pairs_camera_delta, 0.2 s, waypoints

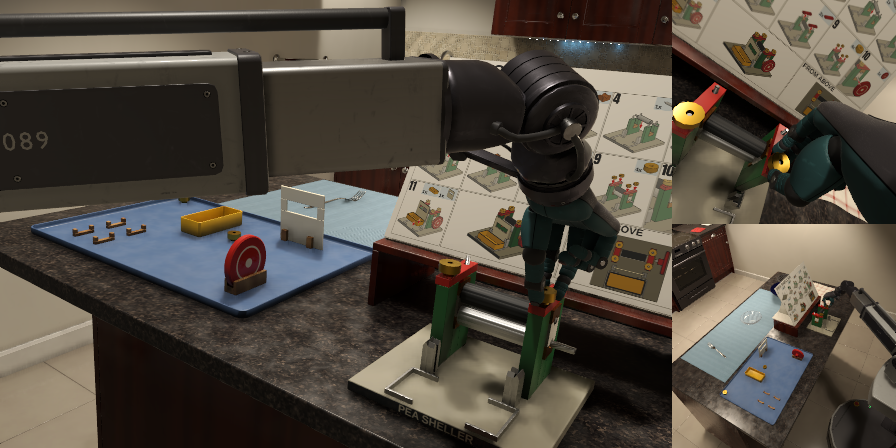R 221 68 655, -7 95 29, 69 -16 70, 16, tips 15 32 122, 23 63 123, 5 62 122, -8 29 70, -16 30 61. Base. Camera 381, 7 -95 -29

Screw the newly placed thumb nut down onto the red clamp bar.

position x=+0 y=+0 z=+0 rotation rx=-1.3 ry=+17.8 rz=+4.8 grip=-15 thumb thumb_x=+4 thumb_y=+29 thumb_z=-14 index index_x=-3 index_y=-15 index_z=-4 middle middle_x=+0 middle_y=-14 middle_z=-6 ring ring_x=+0 ring_y=-1 ring_z=-4 little little_x=+0 little_y=+0 little_z=-2 | base forward=+0 left=+0 turn_left=+0.0
